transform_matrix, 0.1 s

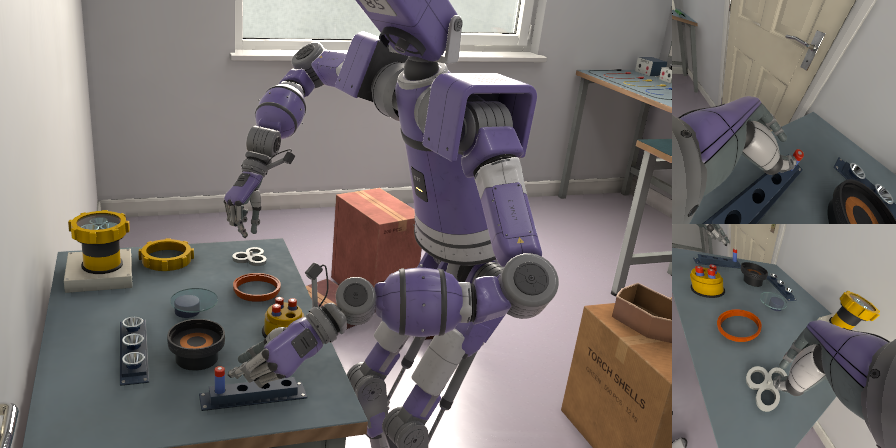R 345 -255 72, -9 19 -98, 90 43 0, 6, tips 15 31 124, 16 61 125, 6 44 74, -10 40 66. L 548 278 84, 62 -53 -57, -65 -76 0, 15, tips 15 -26 124, 15 -69 125, 6 -43 74, -10 -40 66. Base. Camera 880 1245 794, -42 -82 -40, -90 43 6
right matrix: -0.423 0.902 -0.091 0.345 0.882 0.432 0.186 -0.255 0.207 -0.001 -0.978 0.072; gripper: 0.006; thumb: 0.015 0.031 0.124; index: 0.016 0.061 0.125; middle: 0.006 0.044 0.074; ring: -0.010 0.040 0.066
left matrix: 0.436 -0.648 0.624 0.548 -0.372 -0.762 -0.530 0.278 0.819 -0.001 -0.574 0.084; gripper: 0.015; thumb: 0.015 -0.026 0.124; index: 0.015 -0.069 0.125; middle: 0.006 -0.043 0.074; ring: -0.010 -0.040 0.066
base: 0.000 0.000 0.000

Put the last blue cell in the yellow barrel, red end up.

right matrix: -0.423 0.902 -0.091 0.345 0.882 0.432 0.186 -0.255 0.207 -0.002 -0.978 0.072; index: 0.015 0.062 0.126
left matrix: 0.436 -0.648 0.624 0.557 -0.373 -0.762 -0.530 0.270 0.819 -0.001 -0.574 0.077; gripper: 0.016; thumb: 0.015 -0.025 0.124; index: 0.015 -0.068 0.125; middle: 0.006 -0.044 0.073; ring: -0.010 -0.040 0.065
